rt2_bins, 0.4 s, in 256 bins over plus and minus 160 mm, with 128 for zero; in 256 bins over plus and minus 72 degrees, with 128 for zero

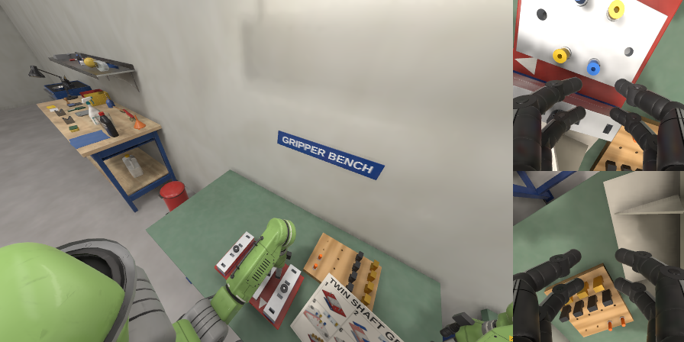R 325 -439 248, 0 0 -100, -71 70 0, 36, tips 19 -26 146, 18 26 146, -18 26 146, -18 -25 146. L 407 50 163, 0 0 -100, 100 3 0, 34, tips 18 25 146, 18 -26 146, -18 -22 146, -18 22 146. Base. Camera 112 27 900, 72 25 -64, 33 -94 0

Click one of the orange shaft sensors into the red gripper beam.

0 128 128 128 128 128 128 184 128 128 128 128 128 128 128 128 128 128 128 128 146 97 141 128 128 74 189 128 127 129 128 129 128 128 128 128 128 128 128 128 128 128
